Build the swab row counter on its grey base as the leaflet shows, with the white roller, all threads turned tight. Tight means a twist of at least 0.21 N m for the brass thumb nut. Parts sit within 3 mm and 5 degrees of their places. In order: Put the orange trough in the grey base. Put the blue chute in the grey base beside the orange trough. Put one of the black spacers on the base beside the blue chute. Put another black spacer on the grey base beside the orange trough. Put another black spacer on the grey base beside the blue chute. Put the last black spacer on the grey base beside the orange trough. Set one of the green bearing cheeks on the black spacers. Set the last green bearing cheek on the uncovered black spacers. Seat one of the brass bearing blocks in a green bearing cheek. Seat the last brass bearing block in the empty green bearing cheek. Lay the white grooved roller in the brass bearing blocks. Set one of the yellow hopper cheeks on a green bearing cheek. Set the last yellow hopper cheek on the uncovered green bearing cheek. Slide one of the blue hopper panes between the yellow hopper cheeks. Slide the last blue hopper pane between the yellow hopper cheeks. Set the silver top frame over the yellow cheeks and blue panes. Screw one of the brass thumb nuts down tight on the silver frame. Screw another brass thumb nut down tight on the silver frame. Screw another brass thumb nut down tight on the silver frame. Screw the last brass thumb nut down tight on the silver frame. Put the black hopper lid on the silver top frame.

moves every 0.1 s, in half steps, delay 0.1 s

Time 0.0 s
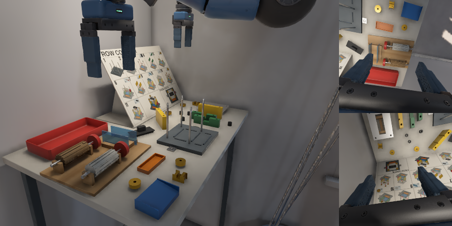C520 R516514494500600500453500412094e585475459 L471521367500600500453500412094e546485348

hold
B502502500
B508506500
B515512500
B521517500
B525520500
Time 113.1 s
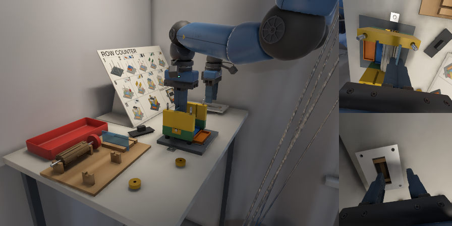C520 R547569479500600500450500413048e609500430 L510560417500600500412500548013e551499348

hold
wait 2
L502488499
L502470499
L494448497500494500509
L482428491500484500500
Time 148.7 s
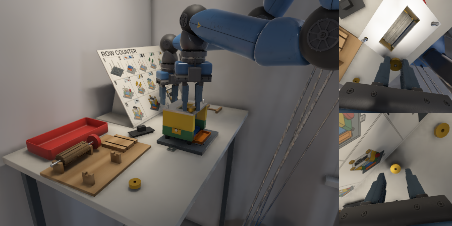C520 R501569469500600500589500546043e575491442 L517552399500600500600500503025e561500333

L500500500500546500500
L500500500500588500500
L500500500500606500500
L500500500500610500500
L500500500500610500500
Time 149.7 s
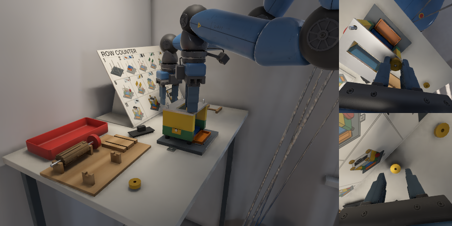C520 R502569469499600500589501546043e575491442 L517552399500600500487500401025e561500333

L501500502500610500500
L501500502502608499500
L501500502502608499500
L501500502500610500500
L501500502500610500500
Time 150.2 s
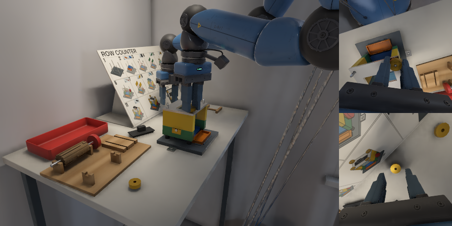C520 R501569469500600500589500546043e575491442 L517552399500600500404500472025e561500333

L501500502502610499500
L501500502502610499500
L501500502500610500500
L501500502500610500500
L501500502500610500500
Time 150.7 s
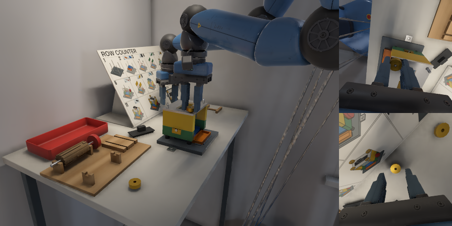C520 R501569469500600500589500546043e575491442 L517552399500600500429500570025e561500333

L501500502500610500500
L501500502500610500500
L501500502500610500500
L501500502500610500500
L501500502500610500500
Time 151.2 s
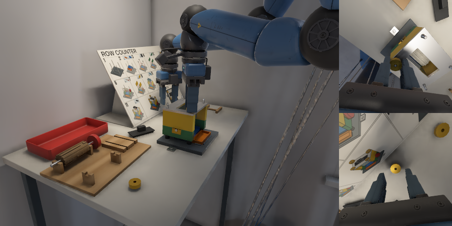C520 R501569469500600500589500546043e575491442 L517552399500600500516500599025e561500333

L501500502500602500510
L501500502500564500500
L501500502500522500500
hold
hold
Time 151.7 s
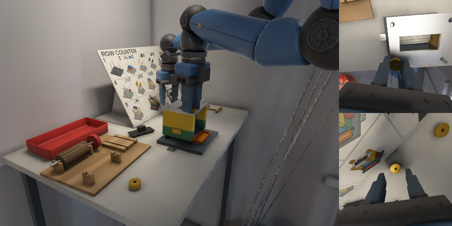C520 R501569469500600500589500546043e575491442 L517552399500600500569500572035e561500333

hold
hold
hold
hold
L502498499500454500500
L502498499500406500500
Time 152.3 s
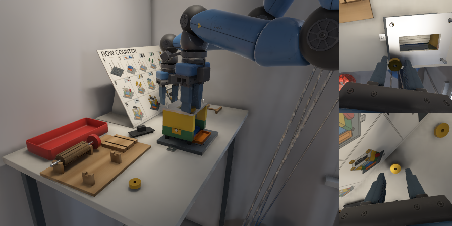C520 R501569469500600500589501546043e575491442 L517552399500600500549500587035e561500333

L500500500500392500500
L500500500500390500500
L500500500500390500500
L500500500500390500500
L500500500499390498500
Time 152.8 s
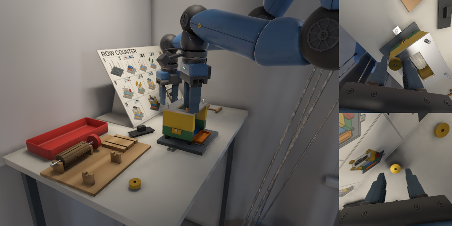C520 R501569469500600500589500546043e575491442 L517552399500600500448500586035e561500333

L500500500499390498500
L500500500500390500500
L500498500500392500500
L502498499500390500500
L500500500498390501500
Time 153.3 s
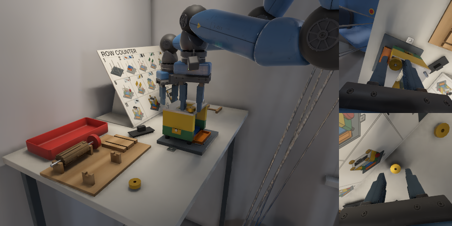C520 R501569469500600500589501546043e575491442 L517552399500600500400500507035e561500333

L500500500498392501500
L500500500500392500500
L500500500500390500500
L500500500500390500500
L502498499500390500500
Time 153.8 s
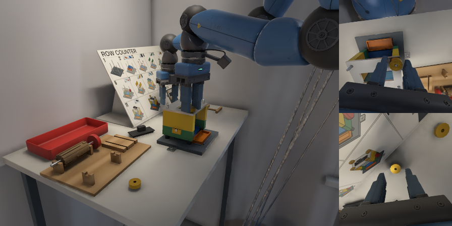C520 R501569469500600500589501546043e575491442 L517552399500600500444500417035e561500333

L502498499500390500500
L500500500500390500500
L500500500500390500500
L500500500500392500500
L500500500500392500500
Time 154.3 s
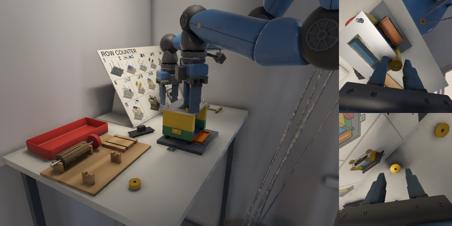C520 R501569469500600500589501546043e575491442 L517552399500600500554500416035e561500333

L500500500500390500500
L500498500500390500500
L500498500500390500500
L500500500500398500482
L500500500500438500500
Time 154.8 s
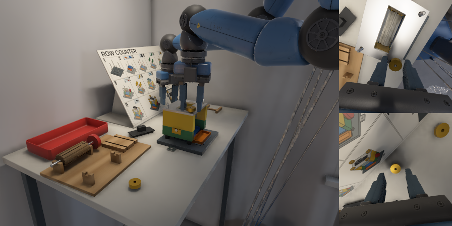C520 R501569469500600500589501546043e575491442 L517552399501600500600499498035e561500333

L502500499500480500500
hold
hold
hold
L502500499500508500500
L502500499500546500500
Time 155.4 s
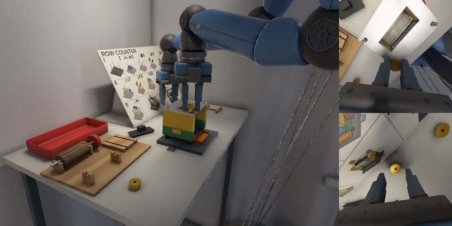C520 R501569469500600500589500546043e575491442 L517552399501600500600499500025e561500333

L502500499500588500500
L500500500500606500500
L500500500500610500500
L500500500500610500500
L500500500500610500500
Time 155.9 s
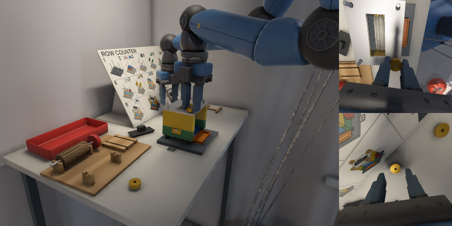C520 R502569469499600500589501546043e575491442 L517552399500600500557499418025e561500333

L500500500502610499500
L500500500502608499500
L498500501502610499500
L498500501502610499500
L498500501502610499500
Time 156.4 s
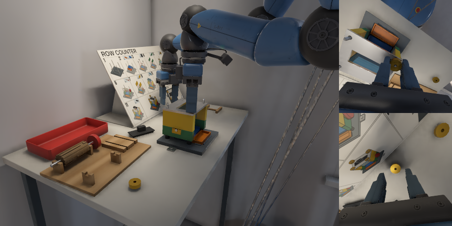C520 R502569469499600500589501546043e575491442 L517552399501600499466500406025e561500333

L499500503502610499500
L499500503502610499500
L499500503502610499500
L499500503502608499500
L501500502502608499500
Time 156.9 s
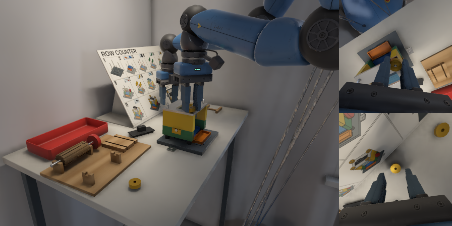C520 R501569469499600500589500546043e575491442 L517552399500600499401500484025e561500333

L501500502502610499500
L501500502502610499500
L502500504501610497500
L502500504501610497500
L501500502502610499500
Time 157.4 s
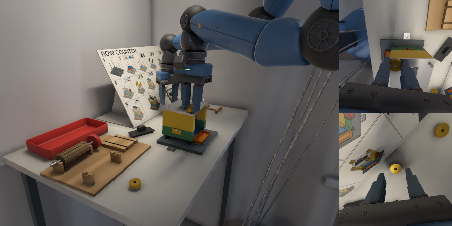C520 R501569469500600500589500546043e575491442 L517552399500600500445500584025e561500333

L503500501502610499500
L503500501500610500500
L503500501500610500500
L503500501502610499500
L503500501500602500510
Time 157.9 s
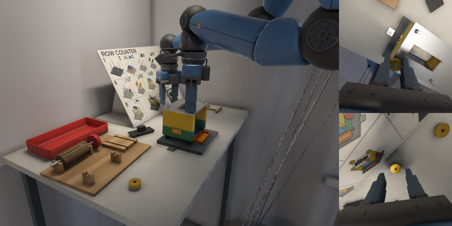C520 R501569469500600500589500546043e575491442 L517552399500600500546500589025e561500333

L503500501500564500500
hold
hold
L502500499501500497500
hold
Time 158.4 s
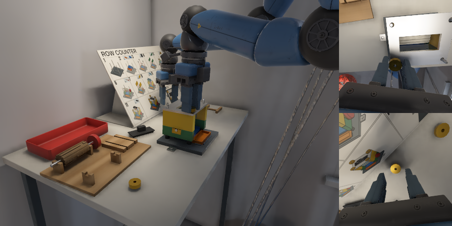C520 R501569469500600500589500546043e575491442 L517552399500600500569500572035e561500333

L500498500500500500500
hold
hold
hold
L500500500500452500500
L500500500500404500500
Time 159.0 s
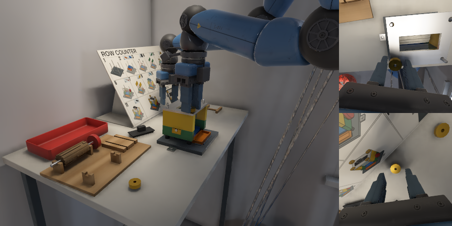C520 R501569469500600500589501546043e575491442 L517552399500600500549500587035e561500333

L500500500500390500500
L502500499500390500500
L502500499500388500500
L500500500500388500500
L500498500498390501500
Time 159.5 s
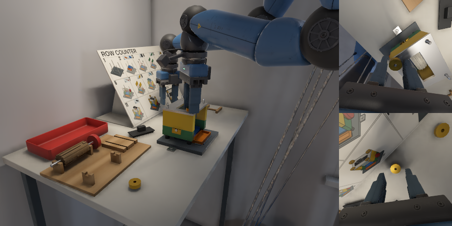C520 R501569469500600500589500546043e575491442 L517552399500600500447500585035e561500333

L500498500498390501500
L500500500500388500500
L500500500500388500500
L500500500500388500500
L500500500500388500500
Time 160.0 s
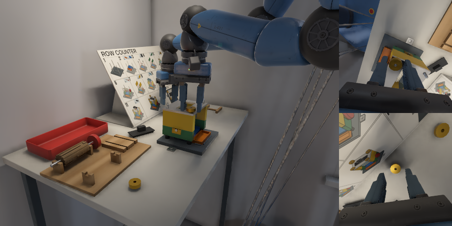C520 R501569469500600500589500546043e575491442 L517552399500600500400500494035e561500333

L500500500500390500500
L500498500500390500500
L502498499500388500500
L502500499500388500500
L500500500500390500500
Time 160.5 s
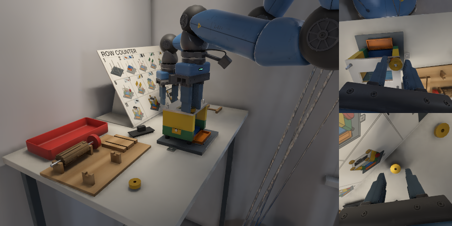C520 R501569469500600500589501546043e575491442 L517552399500600500457500410035e561500333

L500500500500390500500
L500500500500388500500
L500500500500388500500
L500498500500390500500
L500498500500398500494
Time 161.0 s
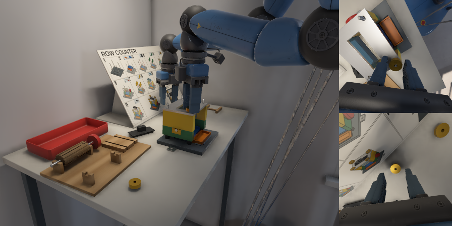C520 R501569469500600500589501546043e575491442 L517552399500600500549499413035e561500333

L500500500500436500500
L500500500500478500494
L500500500500498500494
hold
L500500500501500502494
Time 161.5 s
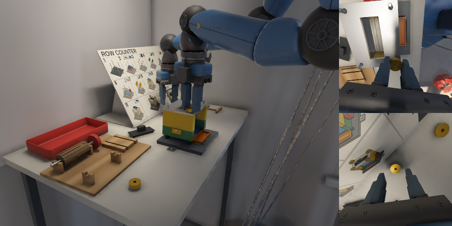C520 R502569469499600500589501546043e575491442 L517552399501600500572499431026e561500333

hold
L500500500500500500494
L500500500500510500500
L500500500500550500500
L500500500502592499500
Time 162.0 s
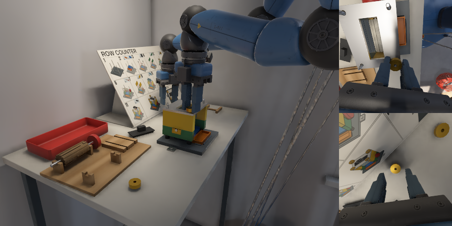C520 R502569469499600500589501546043e575491442 L517552399500600500559500420025e561500333

L500500500502612499500
L500500500500616500500
L500500500500616500500
L501500502500614500500
L501500502500614500500
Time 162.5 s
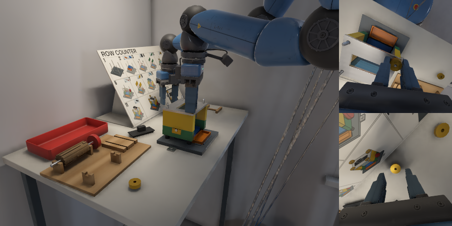C520 R501569469500600500589500546043e575491442 L517552399500600500446500416025e561500333

L501500502502616499500
L501500502502616499500
L501500502500616500500
L501500502502616499500
L501500502502616499500
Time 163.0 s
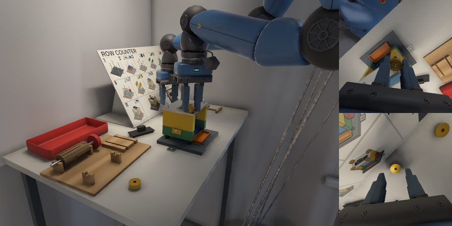C520 R501569469500600500589500546043e575491442 L517552399500600500401500511025e561500333

L501500502500616500500
L501500502500616500500
L501500502500614500500
L501500502500614500500
L501500502500616500500
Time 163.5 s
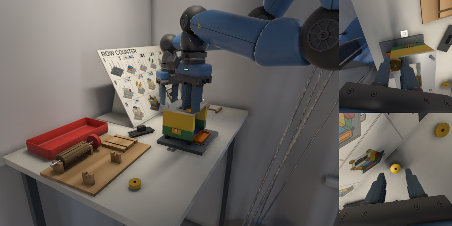C520 R501569469500600500589500546043e575491442 L517552399500600500465500594026e561500333

L501500502500618500500
L500500500500620500500
L498500501502610499494
L498500501502568499500
L501500502500524500494
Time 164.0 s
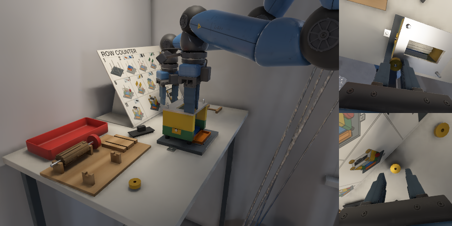C520 R501569469500600500589500546043e575491442 L517552399500600500548500588026e561500333

hold
hold
hold
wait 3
R500514500 L503500501500502500510
R501530502500502500500
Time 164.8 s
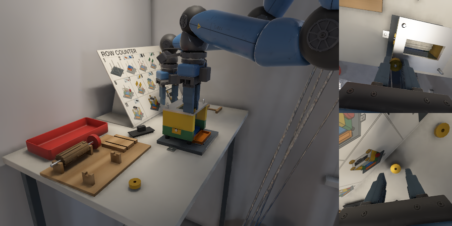C520 R501570469500600500589500546043e574491442 L517552399500600500548500588026e561500333

R501540502
R501544502500502500500 L500496500500500500500
R500534500 L499478498500496500500
R500522500500502500472 L497460495500490500507
R499510498 L491464487500466500500
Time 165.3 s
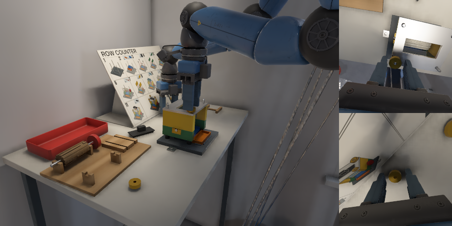C520 R502580469500600500590500544043e570489444 L517548399500600500545500589043e561500333

L483478477500442500500
R502500499 L481494472499432498500
L481506472500432500500
L480512474498432501500
L480514474498430501500
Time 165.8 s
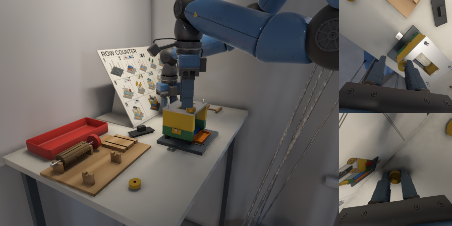C520 R502581469500600500590500544026e570489444 L512546392500600500485500599043e562500331

L480516474500430500500
L481516472500430500500
L481514472500432500500
L482514474498432501500
L480514474498430501500
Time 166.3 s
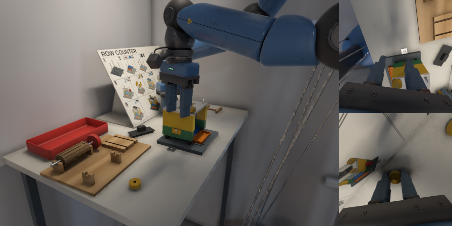C520 R502581469500600500590500544026e570489444 L505551384500600500422500563043e564500330

L480514474500430500500
L482516474500432500500
L482516474498432501500
L479514473498430501500
L479514473500430500500
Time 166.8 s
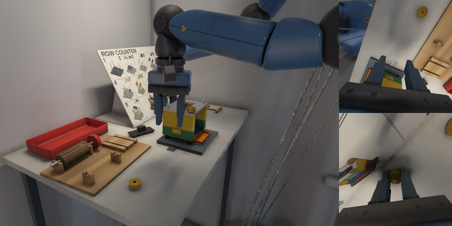C520 R502581469500600500590500544025e570489444 L500556376501600500400501500043e565500330

L482514474500432500500
L482514474498432501500
L481514472498430501500
L480514474500430500500
L480514474500432500500
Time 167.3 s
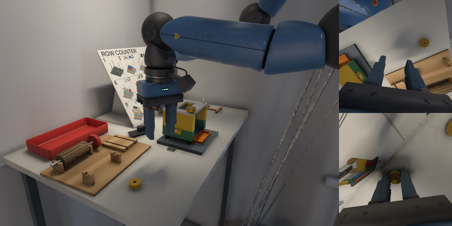C520 R502581469500600500590500544025e570489444 L495559369501600500418501443043e565500331

L481516472498432501500
L481516472498430501500
L480514474500430500500
L480514474500432500500
L482514474498432501500
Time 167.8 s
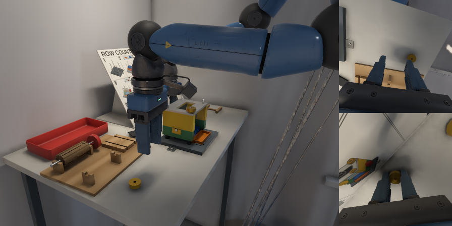C520 R502581469500600500590500544025e570489444 L489564361501600500478500402043e563500333

L482514474498430501500
L482514474500432500500
L480514474501432502500
L482514474498434501500
L487510480498450501500
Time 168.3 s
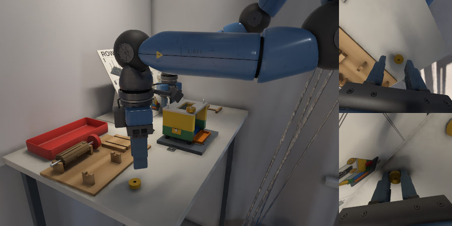C520 R502581469500600500590500544025e570489444 L484568354501600500541500409043e560500334

L489506488500466500500
L495502494500482500500
L499500498
hold
hold
R500484496500498500500
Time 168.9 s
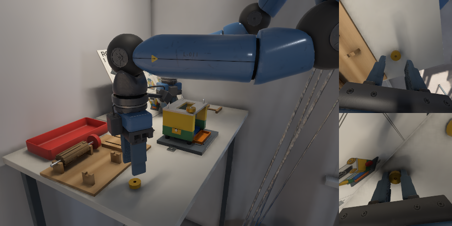C520 R502581469500600500590500544025e570489444 L482569353500600500551500414043e559500334

R502464487500494500500
R509450466500488500500
R518442443500480500500
R523438432499476498500
R522436430499476498500
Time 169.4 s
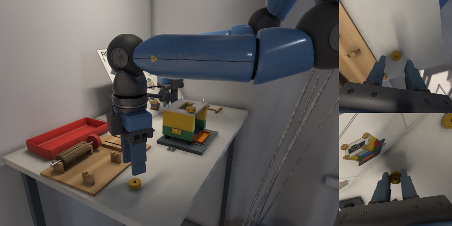C520 R504569460499600500584500555025e581495437 L482569353501600500551500414043e559500334

R522436430499474498500
R521436428499474498500
R519436429497474499500
R520438431496476497500
R520446435498478496500
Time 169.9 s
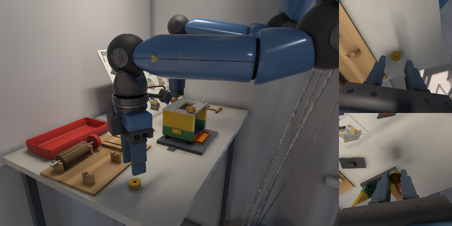C520 R510549439500600499567500574025e589497431 L482569353501600500551500414043e559500334

R517460446499480498500
R509490466499488498500
R503516485499494498500 L500500500
R501516497
R500506500
